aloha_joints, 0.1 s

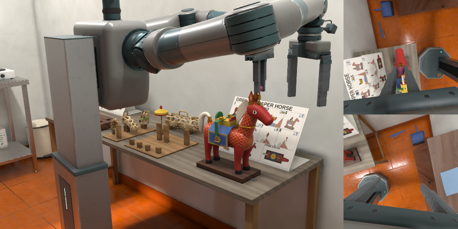R joints 34 101 -23 115 -77 96 -142, 383 -577 1173, 0 0 -100, -29 -96 0, 128. L joints 101 -14 -95 67 -78 86 -3, 568 -229 1121, 1 -2 -100, -99 -13 0, 23. Torso joints 798. Base. Camera -555 -1248 1427, 54 80 -26, 82 -57 -4
[1.763, -0.238, -1.652, 1.168, -1.353, 1.501, -0.048, 0.18, 0.592, 1.769, -0.399, 2.016, -1.338, 1.677, -2.481, 1.00, 0.798, 0.000, 0.000, 0.000]

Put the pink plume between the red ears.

[1.754, -0.239, -1.658, 1.172, -1.360, 1.492, -0.045, 0.16, 0.592, 1.770, -0.399, 2.016, -1.337, 1.676, -2.481, 1.00, 0.798, 0.000, 0.000, 0.000]
